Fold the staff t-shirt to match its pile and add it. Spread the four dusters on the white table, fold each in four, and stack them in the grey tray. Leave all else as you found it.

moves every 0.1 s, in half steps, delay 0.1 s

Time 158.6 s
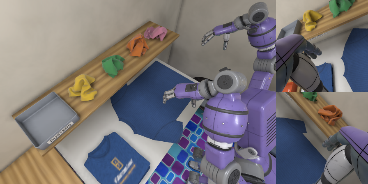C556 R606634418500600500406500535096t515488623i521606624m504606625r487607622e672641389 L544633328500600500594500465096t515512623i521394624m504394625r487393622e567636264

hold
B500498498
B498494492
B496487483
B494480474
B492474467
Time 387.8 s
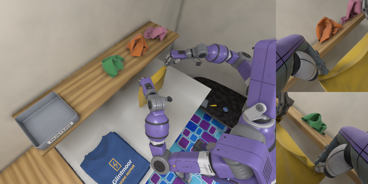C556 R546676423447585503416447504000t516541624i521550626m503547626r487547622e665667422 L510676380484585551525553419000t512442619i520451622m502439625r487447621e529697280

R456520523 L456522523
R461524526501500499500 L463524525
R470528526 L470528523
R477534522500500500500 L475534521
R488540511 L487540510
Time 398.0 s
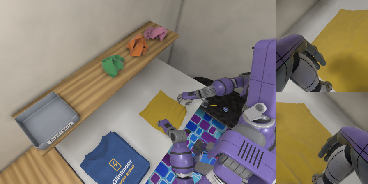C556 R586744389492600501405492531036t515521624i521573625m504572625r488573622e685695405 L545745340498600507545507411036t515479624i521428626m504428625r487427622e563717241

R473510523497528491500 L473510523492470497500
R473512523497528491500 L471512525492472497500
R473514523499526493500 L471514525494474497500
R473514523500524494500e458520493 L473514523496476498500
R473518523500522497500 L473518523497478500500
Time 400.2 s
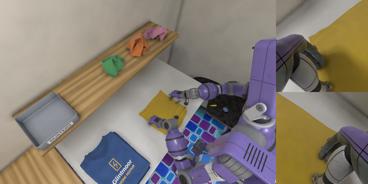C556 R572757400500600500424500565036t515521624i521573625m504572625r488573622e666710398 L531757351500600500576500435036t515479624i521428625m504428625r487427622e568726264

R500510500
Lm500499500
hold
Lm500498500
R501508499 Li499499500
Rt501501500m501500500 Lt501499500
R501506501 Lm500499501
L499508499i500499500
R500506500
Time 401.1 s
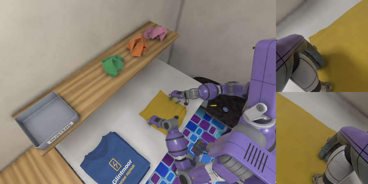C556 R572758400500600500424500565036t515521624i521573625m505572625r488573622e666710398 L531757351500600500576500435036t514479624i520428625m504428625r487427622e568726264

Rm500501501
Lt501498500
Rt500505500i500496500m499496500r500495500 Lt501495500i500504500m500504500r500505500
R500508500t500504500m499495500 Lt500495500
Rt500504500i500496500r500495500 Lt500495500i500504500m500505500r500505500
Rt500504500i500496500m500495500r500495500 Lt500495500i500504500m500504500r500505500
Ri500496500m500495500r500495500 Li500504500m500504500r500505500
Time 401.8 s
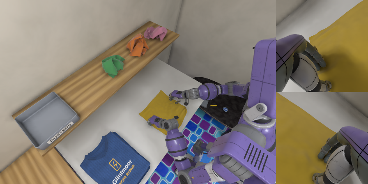C556 R572758400500600500424500565030t515523624i521569625m504568625r488568622e666710398 L531757351500600500576500435030t515476624i521431625m504432625r487432622e568726264

Rt500505500i500496500m500495500r500495500 Lt500495500i500504500m500504500r500505500
Rt500505500i500496500m500495500r500495500 Lt500495500i500504500m500504500r500505500
R501506501t500505500i500496500m500495500r500495500 Lt500494500i500504500m500504500r500505500
Rt500506500i500496500m500495500r500495500 L500508500t501494499i500504500m500504500r500505500
Rt500506500i500495500m500495500r500495500 Lt501494499i500505500m500504500r500505500
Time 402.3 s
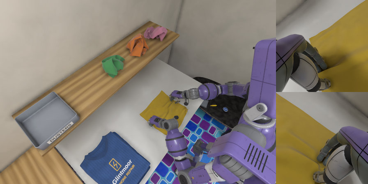C556 R572758400500600500424500565020t515526625i521563625m504561625r488560622e666710398 L531757351500600500576500435020t514472625i521437625m504438625r487440622e568726264

R499508501t500506500i500495500m500495500r500495500 Lt501494500i500505500m500504500r500505500
Rt500507500i500495500m500495500r500495500 Li500505500m500504500r500506500
R501508501t501507500i500495500m500495500r500495500 Lt500496500i500505500m500504500r500506500
Rt501508499i500495500m500495500r500495500 Lt500494500i500505500m500504500r500506500
R501508501t501502499i500494500m500494500r500494500 Li500506500m500505500r500505500
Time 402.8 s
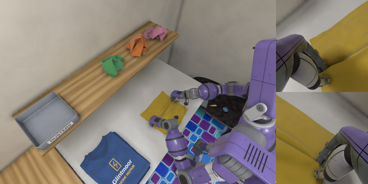C556 R572757400500600500424500565007t514532625i521556626m504554626r488552622e666710398 L531757351499600500576501435008t515466625i521443626m504443625r487448622e568726264

Ri500494499m500494499 Lt500498499i500502499m500505500
Ri500493498 Lm500504499
Rt502518494i499491496m501496497 Lt502479493i500511496m501506497
Rt504534486i498483492m501492495 Lt504463484i499520492m501509495
Rt506545476i497477487m502489493 Lt506453474i498526487m501513493
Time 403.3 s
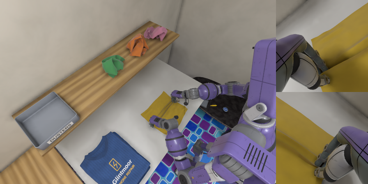C556 R572758401499600500424500565000t515534624i521549625m504548625r488547622e666710398 L531757351499600500576501435004t515465625i521447625m504446626r487453622e568726264

Rt506542476
R501508501t507541476i497474486m502492496
Ri497472485
L500510497
hold
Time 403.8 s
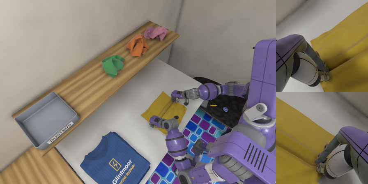C556 R572758400499600500424499565000t515542623i522552626m505540621r488547622e666710398 L531757351499600500576501435000t517461624i521448625m504450624r487453622e568726264

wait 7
R501506501 L501508499
hold
R501508501
Lt505457474i498527486m501511495
L499510499
hold
Lt505455474i497528486m503510495
Lt505455473i497528485
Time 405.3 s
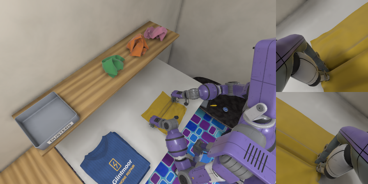C556 R572758400499600500424499565000t515542623i522552626m505540622r488547622e666710398 L531757351499600501576501435000t517461625i521449626m502451624r487453622e568726264

hold
Lt504455472i496529484m503511494
Lt504455473
hold
hold
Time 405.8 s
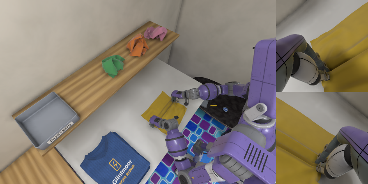C556 R572758400499600500424499565000t515542623i522552626m505540622r488547622e666710398 L531757351500600500576501435000t518460625i522448626m504451624r487453622e568726264

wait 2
R501502501 L501504499
R500496503500500497500 L501498499
R500484503m501495496 L499486499499500499500
R500472503 L496474501
R498464504 L494464503
R496458507504502502500 L493458504501500501500
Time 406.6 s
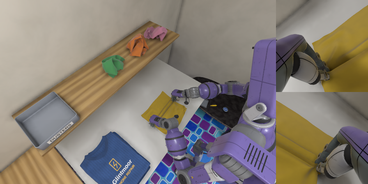C556 R572754401500600500424500565000t515542623i522552626m505540621r488547622e666710399 L531754351500600500576500435000t518459625i522448626m504451625r487453622e567726264

R488450511504500504500 L487452510503500506500
R484448515504500504500 L483448514504500507500
R480446519504500504500 L478446518506502506500
R475446521506500506500 L475446521504500504500
R474450522506500506500 L473450521504500504500
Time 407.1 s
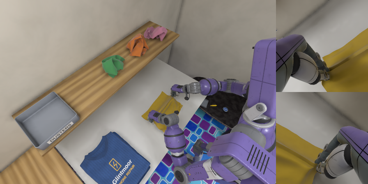C556 R568740404496600504424495565000t515542623i522552626m505540621r488547622e662707402 L527741355496600503576505435000t518459625i522448626m504451625r487453622e563725269

R473450523506500506500 L470450523506500506500
R468450527506500506500e471482519 L467452526504500507500
R467454529506500506500 L465454527504500507500
R465456533506500506500 L464454532506500506500
R464458532506500506500 L464458532506500506500
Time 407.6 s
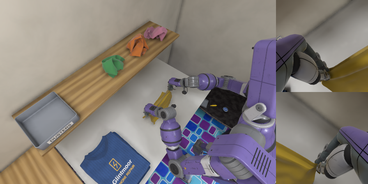C556 R560728411491599509425488565000t515542623i522552626m505540621r488547622e655704406 L518728362491599507575512435000t518459625i522448626m504451624r487453622e556721278

R464464532506500506500 L464466529506500506500
R465468530504500507500 L464470529506500506500
R468476527503500506500 L467474529506500506500
R467478529504500504500 L467476529
R468480527504500504500 L467480526504500504500
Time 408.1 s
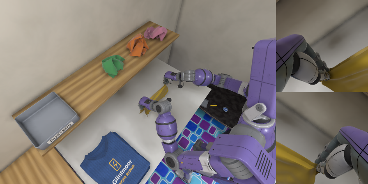C556 R551719419487598512425482564000t515543623i522553626m505540621r488547622e648700408 L509720369486598511575518436000t518459625i522448626m504451624r487453622e550717286

R468482527504500504500 L467482526504500504500
R470484526504500504500 L468486525503500506500
R472488526504500504500 L470488526503500506500
R477492522 L477494519503500503500
R484498515503500503500 L483496514503500503500i496529484
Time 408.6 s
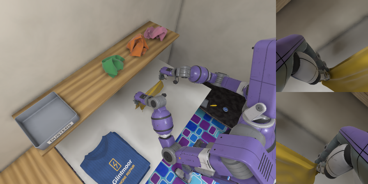C556 R543715426484597515426478564000t515543623i522553626m505540621r488547622e641698408 L501715376483598514574522436000t518459625i522448626m504451624r487453622e547713292

R491498508
L497500503
hold
hold
hold
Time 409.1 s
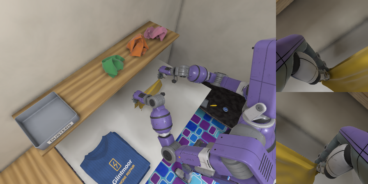C556 R541715427483597516426476563000t515543623i522553626m505540621r488547622e640698408 L500715378482597515574523437000t518459625i522448626m504451625r487453622e546712294

hold
hold
hold
hold
hold
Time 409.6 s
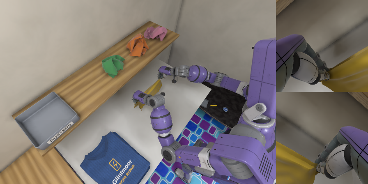C556 R541715427483597516426476563000t515543623i522553626m505540621r488547622e640698408 L500715378482597515574523437000t518459625i522448626m504451625r487453622e546712293

hold
hold
hold
hold
hold
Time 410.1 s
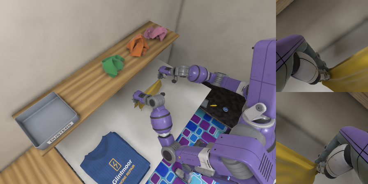C556 R541715427483597516426476563000t515543623i522553626m505540621r488547622e640698408 L500715378482597515574523437000t518459625i522448626m504451625r487453622e546712293

hold
hold
hold
hold
hold
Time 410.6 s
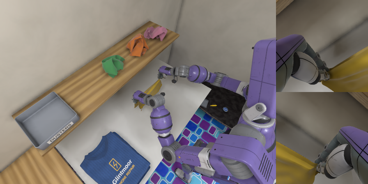C556 R541715427483597516426476563000t515543623i522553626m505540621r488547622e640698408 L500715378482597515574523437000t518459625i522448626m504451625r487453622e546712293

hold
hold
hold
hold
R501492499 L500492497501500501500
R504484496501500501500 L504484496e493496493
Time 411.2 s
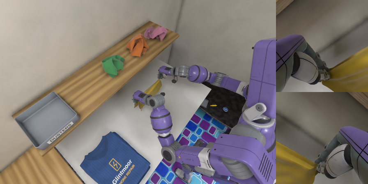C556 R541715427483597516426476563000t515543623i522553626m505540621r488547622e640698408 L500715378482597515574523437000t518459625i522448626m504451625r487453622e546712293

R510480493501500504500 L509478492503502503500
R514484489501500504500 L512480489506502503500
R520496484e521502505 L517496483
R525510479501500501500e527506502 L522510479501500501500
R527526477501500501500 L527526477500500503500
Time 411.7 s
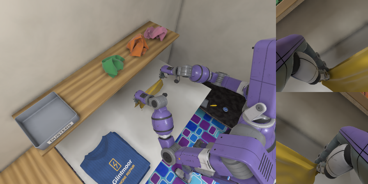C556 R544711425480597517427474563000t515543623i522553626m505540621r488547622e642697409 L502711376480596518573526437000t518459625i522448626m504451625r487453622e546712291

R530532474 L530532474
R530536474501500501500 L530536474501500501500
R529536475 L529534475
R527540477 L527540477
R527540477 L526542475
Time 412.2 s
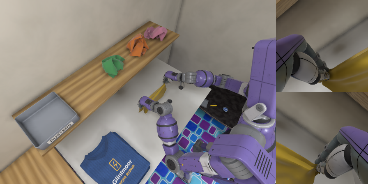C556 R551719418479596518427472563000t515543623i522553626m505540621r488547622e651702407 L510719369479596519572528437000t518459625i522448626m504451625r487453622e552719282

R527542477 L527542477
R529544475 L529542475
R530542477 L529542475499500499500
R529540475499498499500 L529542475
R529540475497500497500e528506492 L529542475497500497500
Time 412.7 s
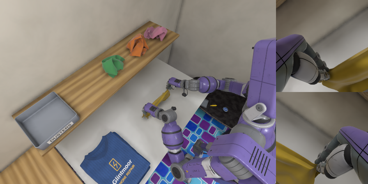C556 R559730412479596518427472563000t515543623i522553626m505541621r488547622e660707403 L517730363479596518573528437000t518459625i522448626m504451625r487453622e559723272

R530542474496500496500 L530542474497500497500
R530540477 L530538474497500497500
R532540475497500497500 L530538474496500496500
R530538474496500496500 L528538474
R529536475497500494500 L528538474496500496500e519502468
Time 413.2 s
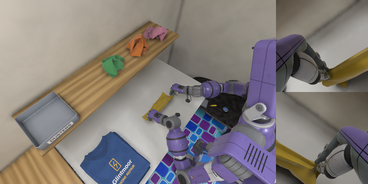C556 R567740405481597516427476563000t515543623i522553626m505541621r488547622e667709400 L525740356482597516573524436000t518459625i522447626m504451625r487453622e567726264

R527534477497500494500 L529536475496500496500e516500471
R529534478494500494500 L527532477494500494500
R527530479493500493500 L526530478493500493500
R526528478492500491500 L525528477492500491500
R522526479493500490500 L522526479492500491500
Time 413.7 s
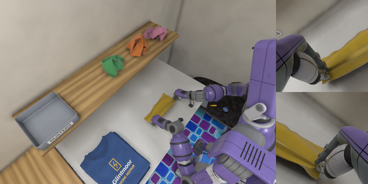C556 R574749399486598511425482564000t515543623i522553626m505541621r488547622e673710397 L532749350486598512574518435000t518459625i522447626m504451625r487453622e571726257

R520524484493500490500 L519524482493500490500
R516520488493500493500 L514520486495500491500
R514516489493500493500 L513518488493500493500
R510512493494500494500 L509514492494500494500
R506510494496500496500 L504508496496500496500
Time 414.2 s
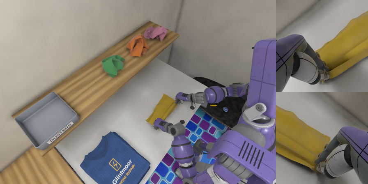C556 R579755394494600505425492565000t515543623i522553626m505541621r488547622e675711396 L537755345494600506575508435000t518459625i522447626m504451625r487453622e574726254

L501504499
hold
hold
hold
hold
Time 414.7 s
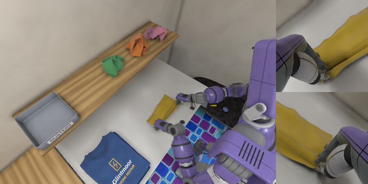C556 R580756394496600503424494565000t515543623i522553626m505541621r488547622e674711395 L538756345496600504575506435000t518459625i522447626m504451625r487453622e574726255

R500490503 L500490500
R500480503e495490513 L500480500
R499466501 L500466500
R499458501 L500458503499500499500
R497450503500500497500 L500450503
R497450503 L497450503
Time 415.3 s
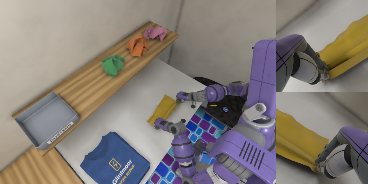C556 R580750394495600503424494565000t515543623i522553626m505541621r488547622e673709398 L538750345496600504575505435000t518459625i522447626m504451625r487453622e572726256

R497448503500500500500 L497448503
R499448501 L497446503499500501500
R497444503501500501500 L497444503
R497444503 L497444503501500501500
R496444504 L496446504
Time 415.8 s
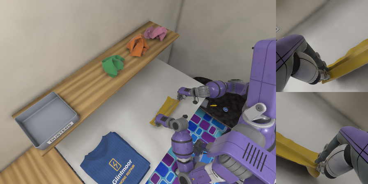C556 R579737395496600504424494565000t515543623i522553626m505541621r488547622e670707401 L538737346496600503576505435000t518459625i522447626m504451625r487453622e568726263

R496452504501500501500e481484518 L496452504501500501500
R496458504 L496458504
R496462504 L496462504501500501500
R494466503501500501500 L494466506
R496470504 L496470504
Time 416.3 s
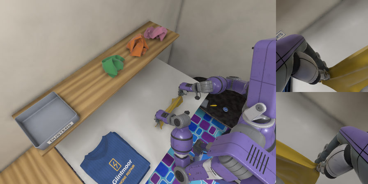C556 R578724396495600505424493565000t515543623i522553626m505541621r488547622e665704405 L536724347495600505576507435000t518459625i522447626m504451625r487453622e563725270

R496478504 L496478504501500501500
R496486504 L497486503
R497492503501500501500 L497492500
hold
hold
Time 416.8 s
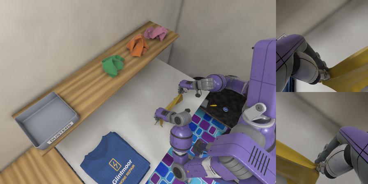C556 R577719397494600506424492565000t515543623i522553626m505541621r488547622e662703406 L535719348494600506575509435000t518459625i522447626m504451625r487453622e560724274

hold
hold
hold
hold
hold
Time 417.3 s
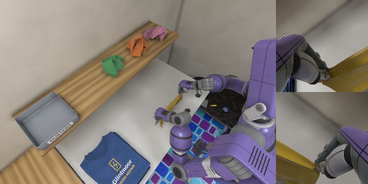C556 R577719396494600506424491565000t515543623i522553626m505541621r488547622e662703406 L535719348494600506575509435000t518459625i522447626m504451625r487453622e560724274

hold
hold
hold
hold
hold
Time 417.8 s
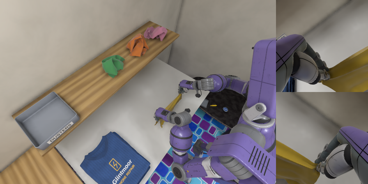C556 R577719396494600506425491565000t515543623i522553626m505541621r488547622e662703406 L535719348494600506575509435000t518459625i522447626m504451625r487453622e560724274

hold
hold
hold
hold
hold
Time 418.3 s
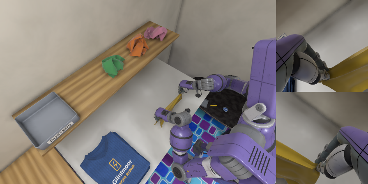C556 R577719397494600506425491565000t515543623i522553626m505541621r488547622e662703406 L535719347494600506575509435000t518459625i522447626m504451625r487453622e560724274

hold
hold
hold
hold
hold
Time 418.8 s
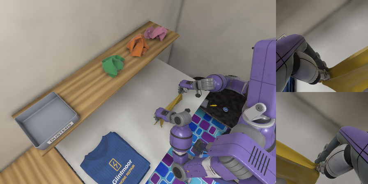C556 R577719396494600506425491565000t515543623i522553626m505541621r488547622e662703406 L535719347494600506575509435000t518459625i522447626m504451625r487453622e560724274

hold
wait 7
R497502503 L496502504e492496500
R493502507 L491502508e491494503
R486504511 L484504512
R481506515 L481504515
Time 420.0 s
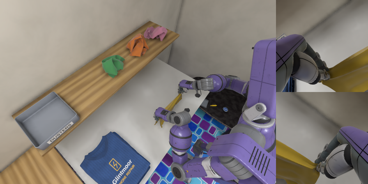C556 R576719397494600506425491565000t515543623i522553626m505541621r488547622e662703406 L535719348494600506575508435000t518459625i522447626m504451625r487453622e559723274

R480508516 L480508516499500501500
R480508519 L480508519
R478510518 L478510521
R478512518 L477512519
R478514518 L478516518
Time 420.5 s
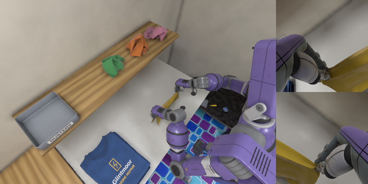C556 R571721401494600506424492565000t515543623i522553626m505541621r488547622e659703406 L529721353493600505575508435000t518459625i522447626m504451625r487453622e558722276

R478518521 L478518518
R477520519 L477520519
R477522519 L477520519
R478522518 L478522518
R480524519 L478524518
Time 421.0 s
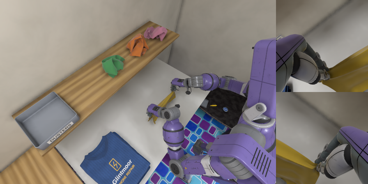C556 R565726406494600506424492565000t515543623i522553626m505541621r488547622e657704405 L524726358493600505575508435000t518459625i522447626m504451625r487453622e557722278

R480526519 L478526518
R478526518 L480528516
R483522514 L483524514
R488516511 L487518510
R494510506 L493508504
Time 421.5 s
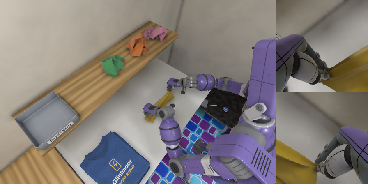C556 R560732411494600506424492565000t515543623i522553626m505541621r488547622e654705404 L518733362493600505575508435000t518459625i522447626m503451625r487453622e557722279

hold
hold
L500500500
hold
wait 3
R496506504 L496506504
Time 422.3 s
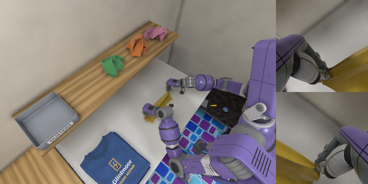C556 R559734411494600506424491565000t515543623i522553626m505541621r488547622e654706404 L517734363493600505575509435000t518459625i522447626m504451625r487453622e557722280

R490514510 L490514510
R483522514499500499500 L484524515499498499500
R478528518 L480528519
R475532521 L477532519i496530484
R475532521499500501500e483500500 L475532521501500499500
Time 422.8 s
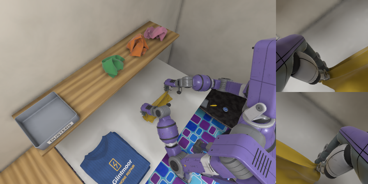C556 R555739415495600505424493565000t515543623i522553626m505541621r488547622e652706403 L514739366494600504576508435000t518459625i522447626m503451625r487453622e557721282

R475532521497500500500 L475532521500500497500
R474532522 L474532522
R474532522499500499500 L474532522499500499500
R474532522499500499500 L474534522499500499500
R474530522497500497500 L474530522499500499500
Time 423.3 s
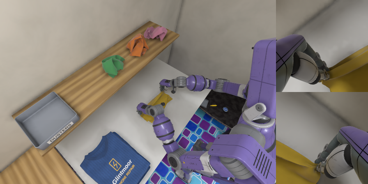C556 R549747420496600503424495565000t515543623i522553626m505541621r488547622e646707402 L507747372496600503576505435000t518459625i522447626m503451625r487453622e555720286

R477528519 L478528521499500499500
R480524516499500499500 L481524518497500497500e484484515
R484522512499500499500 L486522514e480484508
R486516511497500497500 L484516510500500497500e481484507
R488516508 L488516508499500496500e486488508
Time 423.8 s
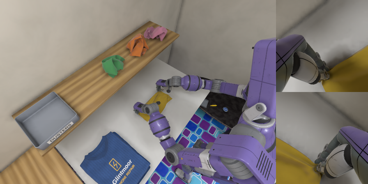C556 R544754424498600501424498565000t514543623i522553626m505541621r488547622e639706401 L502754376498600501576502435000t518459625i522447626m503451625r487453622e552717291

R491512508499500499500 L491510505e488490508
R496510504499500499500 L496510504499500499500
Rm501494497
hold
hold
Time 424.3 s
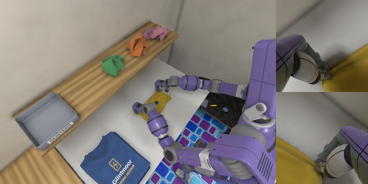C556 R542756426499600499424500565000t515543623i522553626m505541622r488547622e636706400 L501756378500600500576500435000t518459625i522447626m503451625r487453622e550715293

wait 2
Rt506533481i497475488m500498498r500503500 L500498500t503461477i496526487m501508495r500498500
R499498501t503513493i498492496m499510502r500508500 Lt500483491i499507497m501496499r499488501
Rt501488501i499512499m498525504r499518501 L500496500t498510499i499489500m500483501r499479500
R500496500t501478502i499518500m499526504r499522500 Lt497520500i499482500m501482501r499478500
R500496500t501473503i500520499m500519503r500517500 L499496501t498524500i499479499m501482500r501486499
